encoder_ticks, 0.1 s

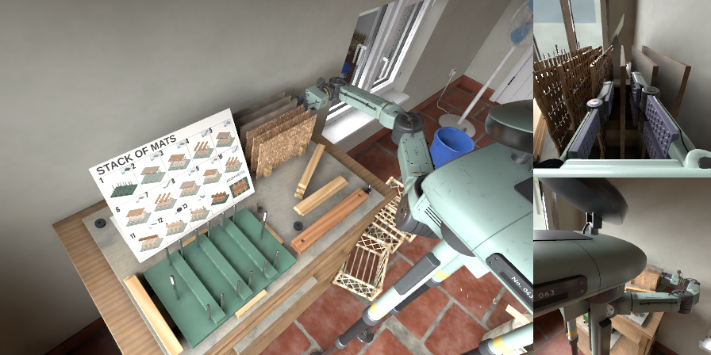R joints 42 93 -104 55 10 92 -99, 812 63 150, -25 97 0, 97 25 0, 22. Torso joints 620. Base. Camera 14 683 891, 54 -37 -76, -45 -88 11
2524,3111,867,2675,2167,3098,918,22,620,0,0,2048

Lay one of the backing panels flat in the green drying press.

2524,3111,867,2676,2166,3098,918,0,620,0,0,2048
